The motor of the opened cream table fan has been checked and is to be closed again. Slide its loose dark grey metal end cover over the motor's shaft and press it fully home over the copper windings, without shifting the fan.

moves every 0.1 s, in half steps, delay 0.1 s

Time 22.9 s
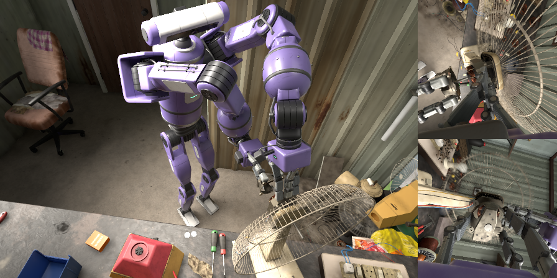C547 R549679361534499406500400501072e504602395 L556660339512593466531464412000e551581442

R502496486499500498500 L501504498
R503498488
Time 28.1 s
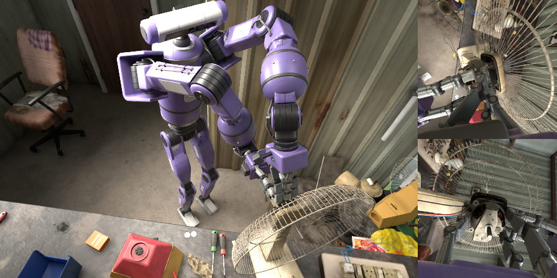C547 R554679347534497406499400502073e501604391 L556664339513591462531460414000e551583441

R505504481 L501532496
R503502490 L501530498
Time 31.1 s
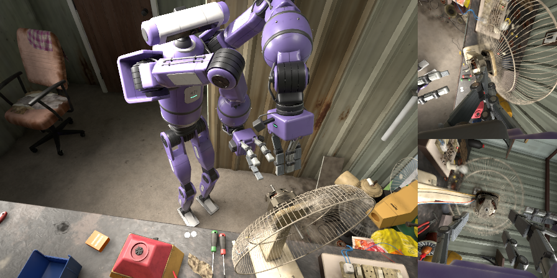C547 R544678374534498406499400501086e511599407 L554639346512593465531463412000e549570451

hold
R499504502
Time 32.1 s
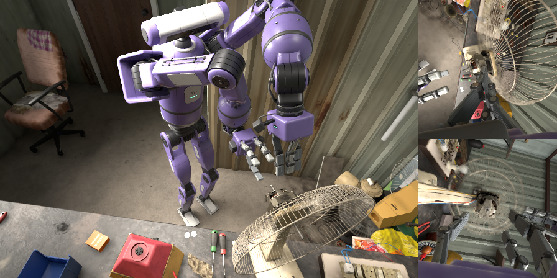C547 R544678374534498406499400501086e512600407 L554639346512593465531463412000e549570451

hold
hold
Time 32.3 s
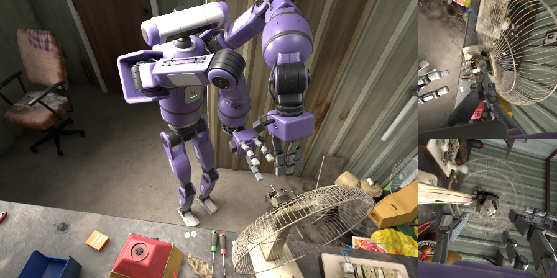C547 R544679374534498406499400501086e512600407 L554639346512593465531463412000e549570451

hold
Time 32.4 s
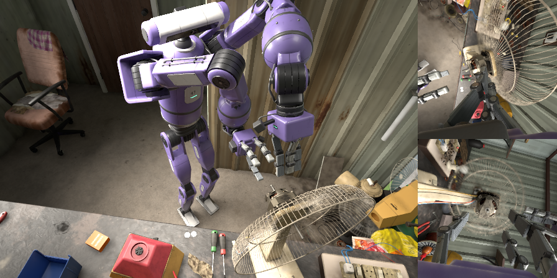C547 R544679374534498406499400501086e512600407 L554639346512593465531463412000e549570451

hold
hold
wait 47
done
